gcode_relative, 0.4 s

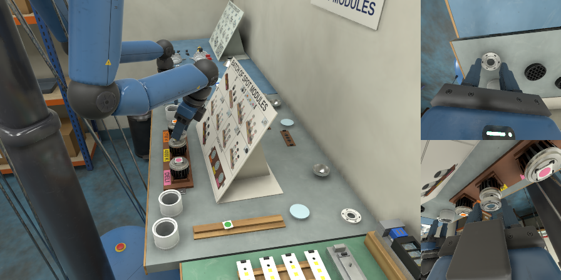R 244 -147 103, -12 41 -90, -96 -28 0, 46. L 477 117 37, 0 0 -100, 46 -89 0, 41. Base. Camera -343 -717 605, 66 51 -56, 59 -81 -4

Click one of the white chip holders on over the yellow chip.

T1 G91 G1 X-2.5 Y9.5 Z-15.6 A0.0 B0.0 C0.0 S38.1
